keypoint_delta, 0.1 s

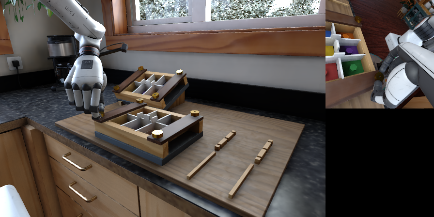R -212 247 647, -1 100 1, 10 1 -99, 14, tips 24 41 154, 25 92 156, 9 61 104, -14 57 92, -31 56 82. Base. Camera 334, -1 33 94, 100 3 0

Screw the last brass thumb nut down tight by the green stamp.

R500500499485500497520499500t499500500i500500500m500500501r500500501l501500502 B500500500
